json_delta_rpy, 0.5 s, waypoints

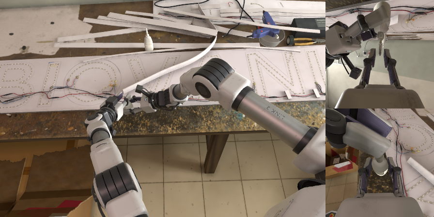R 771 -135 91, 71 55 -44, 61 -79 0, 40. L 771 -133 169, 39 -78 -49, 89 46 -2, 22. Camera 228 135 1067, 38 -32 -87, -72 -70 -5

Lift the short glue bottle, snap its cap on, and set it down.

{"right": {"position": {"x": 0.2, "y": 0.4, "z": 0.3}, "rotation": {"roll": -0.1, "pitch": -0.1, "yaw": -0.4}, "grip": 0.32}, "left": {"position": {"x": -10.3, "y": 18.0, "z": 15.0}, "rotation": {"roll": 0.2, "pitch": 0.1, "yaw": 0.1}}}
